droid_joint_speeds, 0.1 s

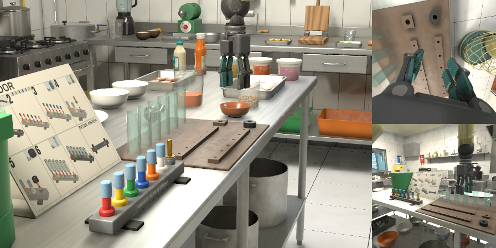R joints 170 26 -24 120 -28 -43 -50, 529 -528 1055, -1 1 -100, -66 75 1, 56. Torso joints 623. Base. Camera 802 1325 1388, -6 -97 -24, -100 7 -1

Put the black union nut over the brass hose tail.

[-0.03, -0.05, -0.52, -0.04, 0.35, 0.14, -1.39, 0.50, 0.001, 0.000, 0.000, 0.00]
